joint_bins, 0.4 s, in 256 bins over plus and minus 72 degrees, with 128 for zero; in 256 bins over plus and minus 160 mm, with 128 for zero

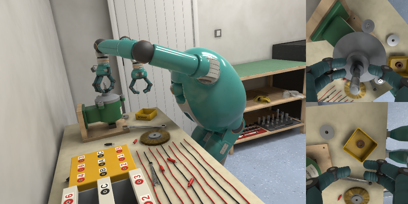R joints 140 57 -86 125 116 -80 -83, 351 -51 960, -1 -1 -100, -100 3 1, 22, tips 0 -20 130, 12 19 131, -12 19 131. L joints 136 39 -82 74 -73 95 -74, 552 0 1017, 9 3 -100, -75 -65 -9, 38, tips 0 29 130, 12 -27 131, -12 -27 131. Torso joints 380. Base. Camera 613 1166 1282, -25 -92 -29, -95 29 -12

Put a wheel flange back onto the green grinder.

128 128 128 128 128 128 128 46 128 128 128 128 128 128 128 128 128 131 127 130 123 130 133 126 78 128 128 128 128 128 128 128 128 128 128 128 128 128
